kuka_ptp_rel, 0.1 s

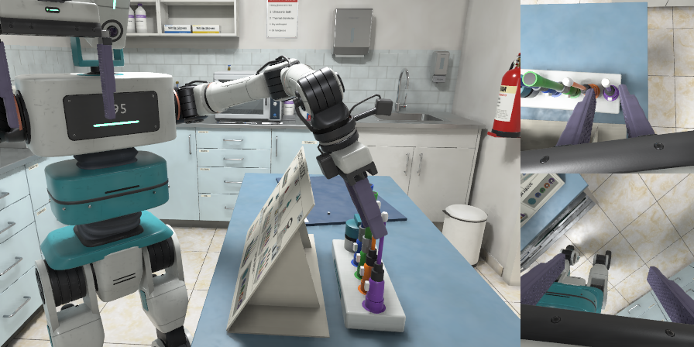R joints 125 33 -76 98 -53 115 -103, 345 -140 405, 0 0 -100, 0 -100 0, 128. L joints 106 21 -107 59 -97 90 -87, 651 273 211, 23 37 -90, 85 -53 0, 36. Torso joints 392. Base. Camera 1002 -264 495, -75 59 -30, 62 79 1

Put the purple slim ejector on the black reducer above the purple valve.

L: PTP_REL {A1 2.16, A2 0.74, A3 0.79, A4 2.74, A5 0.88, A6 2.32, A7 1.28}
